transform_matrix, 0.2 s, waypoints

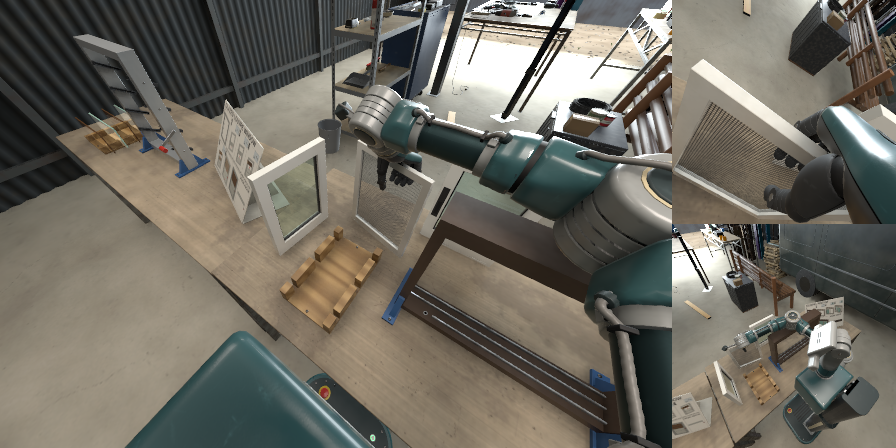R 553 197 235, -1 -1 -100, 97 -22 -1, 27, tips 15 25 125, 21 67 125, 4 67 125, -12 68 122, -28 70 109. Base. Head 36 50. Camera 116 45 604, 51 37 -77, 59 -81 0
matrix: 0.225 0.974 -0.015 0.553 0.974 -0.225 -0.005 0.197 -0.008 -0.013 -1.000 0.235; gripper: 0.027; thumb: 0.015 0.025 0.125; index: 0.021 0.067 0.125; middle: 0.004 0.067 0.125; ring: -0.012 0.068 0.122; little: -0.028 0.070 0.109
base: 0.000 0.000 0.000
head: 0.628 0.881

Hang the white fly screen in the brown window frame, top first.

matrix: 0.216 0.976 -0.005 0.552 0.976 -0.216 0.001 0.197 0.000 -0.005 -1.000 0.224; gripper: 0.013; thumb: 0.015 0.033 0.125; index: 0.021 0.059 0.125; middle: 0.004 0.059 0.125; ring: -0.012 0.060 0.122; little: -0.028 0.062 0.109
base: -0.001 -0.001 -0.001
